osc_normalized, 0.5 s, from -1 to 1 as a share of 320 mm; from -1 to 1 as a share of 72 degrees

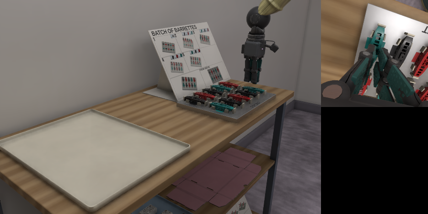R 539 -658 79, 1 0 -100, 10 99 0, 9. Base. Camera 157 535 411, 53 -77 -35, -82 -57 -1

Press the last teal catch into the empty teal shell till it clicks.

[0.001, -0.006, -0.004, 0.000, 0.000, 0.000, 1.00, 0.000, 0.000, 0.000]
